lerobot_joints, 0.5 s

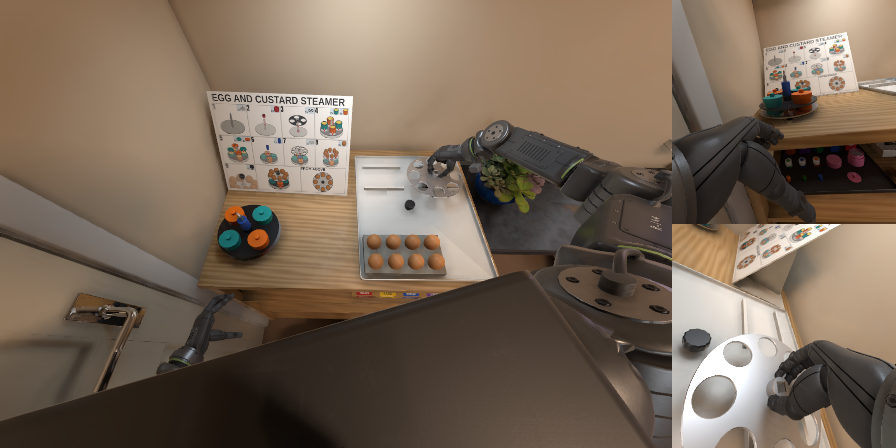R joints 51 69 -70 67 115 -44 -56, 527 -470 78, 0 -1 -100, 83 56 -1, 20, tips 13 23 104, 20 56 105, 5 55 105, -8 34 51, -18 33 46. L joints -53 26 6 121 92 -17 -38, 265 215 9, 27 -57 -78, -96 -9 -27, 81, tips 13 10 103, 18 -89 104, 3 -90 105, -11 -90 102, -24 -88 86. Torso joints 797. Base. Head -15 60. Camera 116 -19 631, 48 -13 -87, -26 -97 0
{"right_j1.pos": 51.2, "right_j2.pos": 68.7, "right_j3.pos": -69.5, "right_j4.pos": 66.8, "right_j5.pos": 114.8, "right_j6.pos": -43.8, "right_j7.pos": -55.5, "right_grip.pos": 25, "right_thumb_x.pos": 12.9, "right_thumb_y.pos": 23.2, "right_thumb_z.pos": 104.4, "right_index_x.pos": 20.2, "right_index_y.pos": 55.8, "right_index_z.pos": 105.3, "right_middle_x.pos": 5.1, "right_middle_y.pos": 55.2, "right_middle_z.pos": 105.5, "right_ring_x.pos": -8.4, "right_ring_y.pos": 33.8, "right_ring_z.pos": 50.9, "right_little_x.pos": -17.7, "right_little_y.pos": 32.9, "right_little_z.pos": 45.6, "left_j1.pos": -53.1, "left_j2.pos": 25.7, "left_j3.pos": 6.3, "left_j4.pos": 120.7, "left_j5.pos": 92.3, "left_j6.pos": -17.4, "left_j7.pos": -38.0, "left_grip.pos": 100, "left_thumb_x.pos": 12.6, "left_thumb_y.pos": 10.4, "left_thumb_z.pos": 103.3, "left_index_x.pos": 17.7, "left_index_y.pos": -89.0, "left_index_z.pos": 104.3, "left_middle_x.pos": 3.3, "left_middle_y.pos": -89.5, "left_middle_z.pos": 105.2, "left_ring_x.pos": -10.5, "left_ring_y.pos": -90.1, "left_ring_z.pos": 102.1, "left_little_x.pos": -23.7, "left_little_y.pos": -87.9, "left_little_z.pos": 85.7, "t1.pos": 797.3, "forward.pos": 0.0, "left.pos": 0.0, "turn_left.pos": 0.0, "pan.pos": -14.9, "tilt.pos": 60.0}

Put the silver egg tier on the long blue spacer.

{"right_j1.pos": 57.0, "right_j2.pos": 77.2, "right_j3.pos": -77.8, "right_j4.pos": 102.9, "right_j5.pos": 86.4, "right_j6.pos": -35.9, "right_j7.pos": -13.2, "right_grip.pos": 6, "right_thumb_x.pos": 13.9, "right_thumb_y.pos": 41.1, "right_thumb_z.pos": 98.4, "right_index_x.pos": 19.1, "right_index_y.pos": 48.3, "right_index_z.pos": 103.4, "right_middle_x.pos": 5.2, "right_middle_y.pos": 45.4, "right_middle_z.pos": 101.7, "right_ring_x.pos": -8.2, "right_ring_y.pos": 34.9, "right_ring_z.pos": 47.1, "right_little_x.pos": -17.8, "right_little_y.pos": 34.2, "right_little_z.pos": 43.3, "left_j1.pos": -53.0, "left_j2.pos": 25.7, "left_j3.pos": 6.2, "left_j4.pos": 120.6, "left_j5.pos": 92.4, "left_j6.pos": -17.4, "left_j7.pos": -38.1, "left_grip.pos": 100, "left_thumb_x.pos": 12.6, "left_thumb_y.pos": 10.4, "left_thumb_z.pos": 103.3, "left_index_x.pos": 17.7, "left_index_y.pos": -89.0, "left_index_z.pos": 104.3, "left_middle_x.pos": 3.3, "left_middle_y.pos": -89.5, "left_middle_z.pos": 105.2, "left_ring_x.pos": -10.5, "left_ring_y.pos": -90.1, "left_ring_z.pos": 102.1, "left_little_x.pos": -23.7, "left_little_y.pos": -87.9, "left_little_z.pos": 85.7, "t1.pos": 797.8, "forward.pos": -0.2, "left.pos": 0.1, "turn_left.pos": 0.0, "pan.pos": -14.9, "tilt.pos": 60.0}
